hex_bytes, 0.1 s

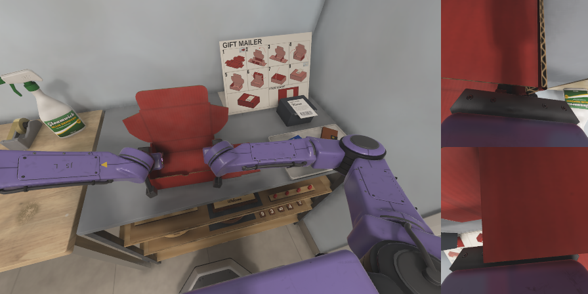R -18 520 406, -11 71 69, -99 0 -16, 6. L -237 518 360, -13 77 62, -99 -4 -16, 16. Base. Head -12 51. Camera 549, 0 78 63, 100 0 0

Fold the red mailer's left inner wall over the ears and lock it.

800800800800800800FF1800800800800800800DF4800800800800800
